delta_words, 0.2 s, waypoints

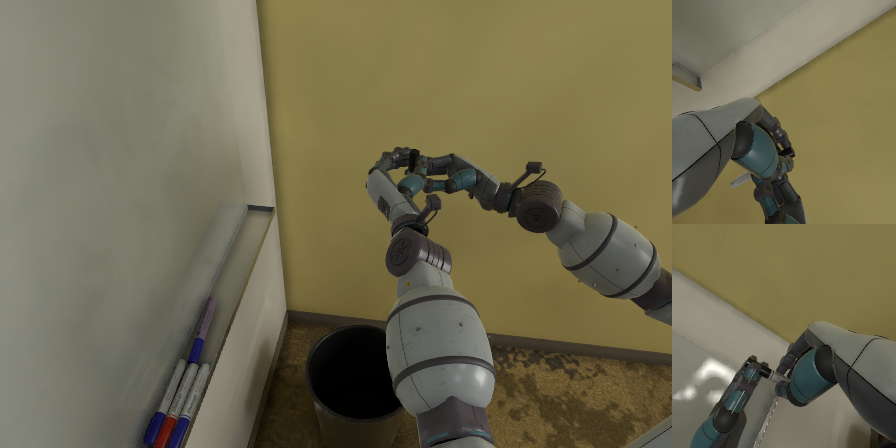R 166 592 846, -98 0 -22, -22 0 98, 10, tips 20 42 153, 30 72 155, 5 74 154. L 151 537 833, 52 -5 85, 86 1 -52, 12, tips 23 -43 153, 31 -76 155, 6 -75 154. Camera 1427, 0 64 76, 100 0 0

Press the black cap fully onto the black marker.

R up 1 close 10t508525491i499483493m501492497 L up 4 tipaway 0 close 12t499477492i499516494m501509496
